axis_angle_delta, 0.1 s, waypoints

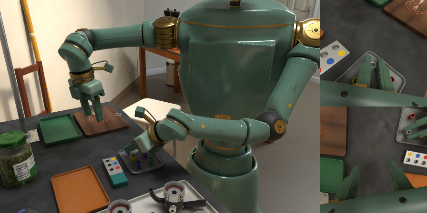R 433 -370 131, -15 5 -99, 35 94 0, 53. L 426 -251 32, -15 -79 -59, -98 19 0, 11. Camera 1059 94 473, -86 -33 -39, -35 94 0

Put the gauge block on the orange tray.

right position: 0.4 0.3 -0.2
left position: 0.0 0.1 0.6; rotation: -0.25 -0.97 0.05 0.1; gripper: 0.0
